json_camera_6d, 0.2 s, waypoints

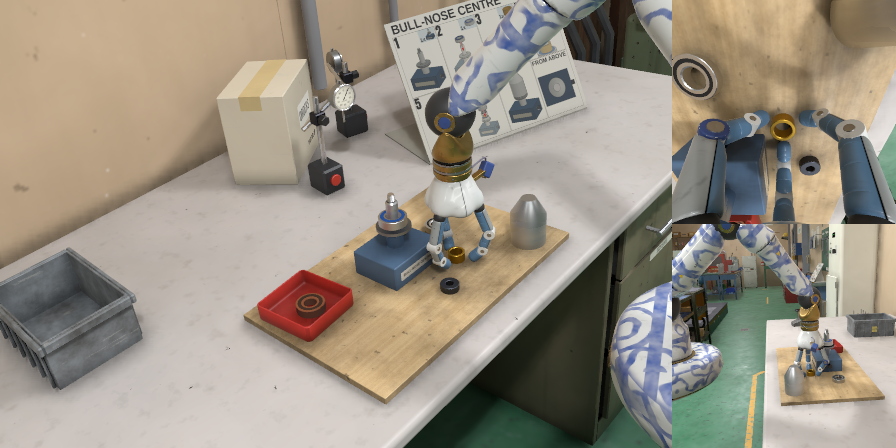R 198 47 1217, 12 84 53, 28 49 -83, 40, tips 0 -28 147, 24 14 147, -25 14 146. Base. Camera 736, -12 -84 -53
{"arm": {"position": [0.198, 0.047, 1.217], "rotation": [0.953, -0.248, 0.174, 0.278, 0.486, -0.829], "gripper": 0.040, "thumb": [0.000, -0.028, 0.147], "index": [0.024, 0.014, 0.147], "middle": [-0.025, 0.014, 0.146]}, "base": [0.000, 0.000, 0.000]}

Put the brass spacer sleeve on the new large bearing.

{"arm": {"position": [0.198, 0.047, 1.217], "rotation": [0.953, -0.248, 0.174, 0.278, 0.486, -0.829], "gripper": 0.031, "thumb": [0.000, -0.023, 0.147], "index": [0.020, 0.011, 0.147], "middle": [-0.022, 0.012, 0.146]}, "base": [0.000, 0.000, 0.000]}
